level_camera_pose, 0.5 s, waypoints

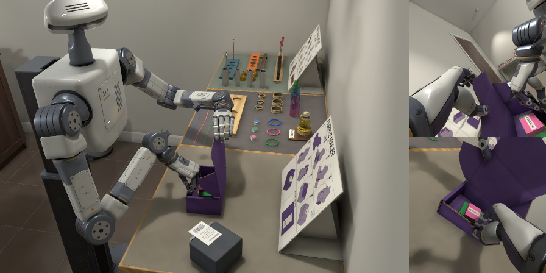R -83 885 1088, 1 100 0, 100 -1 -7, 0, tips 15 40 124, 20 52 125, 5 52 124, -12 50 123, -28 50 109. L 25 736 1147, -1 64 -77, 5 77 64, 67, tips 17 -6 125, 21 -88 125, 4 -88 126, -12 -88 122, -27 -89 109. Base. Camera 1765, -2 53 85, 100 3 0
R479721522501600500600499493000t500500500i500500500m500500500r500500500l500500500 L506684537499564423505577564067t500500500i500500500m500500500r500500500l500500500 B500500500

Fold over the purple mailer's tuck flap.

R479722522500600500600500492000t505531484i499482491m500495498r500494497 L504686537522556420533572560059t498495500i500504501m500502500l499500500
